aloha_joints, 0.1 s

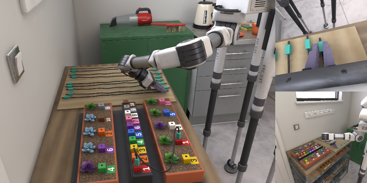R joints -37 94 112 111 54 97 127, 510 -72 24, -74 20 -65, 26 97 1, 11. Torso joints 676. Base. Camera 1015 884 609, -32 -81 -48, -93 37 -1
[-0.653, 1.635, 1.957, 1.934, 0.938, 1.701, 2.209, 0.10, 0.676, 0.000, 0.000, 0.000]

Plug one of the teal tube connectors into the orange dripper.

[-0.669, 1.665, 1.929, 1.962, 0.931, 1.693, 2.182, 0.00, 0.676, 0.000, 0.000, 0.000]
